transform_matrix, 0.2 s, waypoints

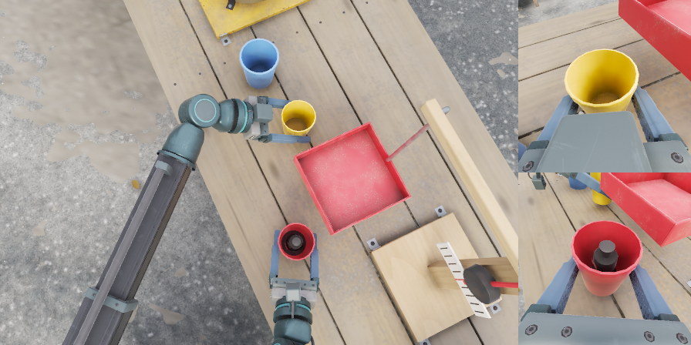R 738 -114 64, 86 23 -46, 26 -97 0, 62. L 979 -49 56, 37 -79 -48, -90 -43 0, 63. Camera 654 -69 939, 21 8 -97, 34 -94 0
right matrix: 0.439 0.257 0.861 0.738 0.119 -0.966 0.228 -0.114 0.890 0.002 -0.455 0.064; gripper: 0.062
left matrix: 0.206 -0.904 0.374 0.979 -0.438 -0.427 -0.791 -0.049 0.875 -0.001 -0.484 0.056; gripper: 0.063

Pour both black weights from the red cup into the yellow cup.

right matrix: 0.441 0.257 0.860 0.738 0.119 -0.966 0.228 -0.115 0.889 0.002 -0.457 0.093; gripper: 0.054
left matrix: 0.206 -0.904 0.374 0.978 -0.439 -0.427 -0.791 -0.048 0.875 -0.001 -0.485 0.085; gripper: 0.055
